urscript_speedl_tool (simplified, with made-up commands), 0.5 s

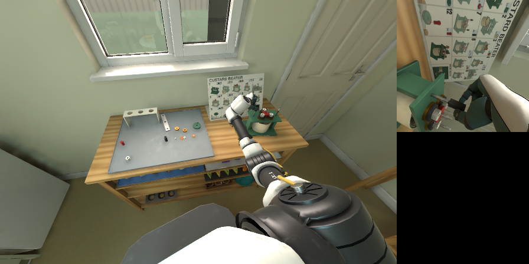R 353 499 654, 87 47 12, -15 4 99, 6, tips 17 31 124, 16 60 125, 7 45 65, -10 42 58, -22 41 52. Base. Head -25 48. Camera 1542, 0 74 67, 100 0 0

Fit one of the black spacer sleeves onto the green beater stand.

speedl(in_tool([0.055, 0.001, 0.030, 0.00, 0.00, 0.00]), a=5)
rq_move(255)
set_thumb([-0.002, 0.001, -0.001])
set_index([0.000, 0.000, 0.000])
set_middle([0.000, 0.000, 0.000])
set_ring([0.000, 0.000, 0.000])
set_little([0.000, 0.000, 0.000])
set_base([0.000, 0.000, 0.000])
set_head([0.00, 0.00])
